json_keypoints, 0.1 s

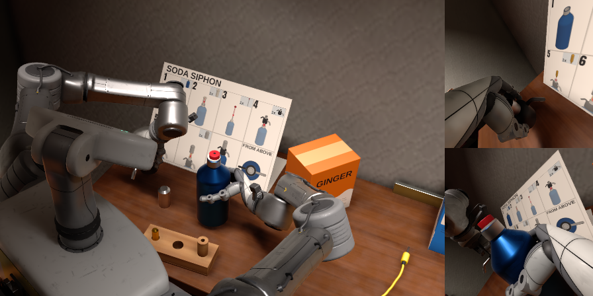R 572 270 125, -58 77 -26, 80 60 1, 77, tips 10 -1 133, 25 94 136, 8 91 137, -10 95 132. L 524 464 114, 0 1 -100, 17 -98 -1, 50, tips 14 -22 134, 25 -94 138, 7 -81 136, -11 -46 60. Base. Camera -215 -567 1212, 54 54 -64, 72 -69 3
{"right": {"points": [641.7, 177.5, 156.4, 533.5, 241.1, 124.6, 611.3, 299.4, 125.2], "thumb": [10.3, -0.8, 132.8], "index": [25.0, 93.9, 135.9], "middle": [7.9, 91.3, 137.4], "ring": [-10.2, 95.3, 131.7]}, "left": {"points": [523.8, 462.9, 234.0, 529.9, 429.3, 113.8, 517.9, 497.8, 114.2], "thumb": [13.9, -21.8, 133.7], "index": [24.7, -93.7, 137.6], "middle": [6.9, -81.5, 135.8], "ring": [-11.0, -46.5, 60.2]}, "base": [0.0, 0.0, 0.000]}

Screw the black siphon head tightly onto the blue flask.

{"right": {"points": [642.0, 177.3, 157.8, 539.9, 245.3, 125.7, 605.6, 294.6, 126.1], "thumb": [1.3, 30.2, 130.8], "index": [24.0, 75.1, 135.5], "middle": [6.9, 66.3, 131.3], "ring": [-10.0, 88.8, 131.5]}, "left": {"points": [559.5, 442.4, 275.8, 559.8, 415.4, 155.7, 559.4, 470.3, 155.9], "thumb": [12.9, -41.8, 129.2], "middle": [6.4, -62.4, 130.1]}}
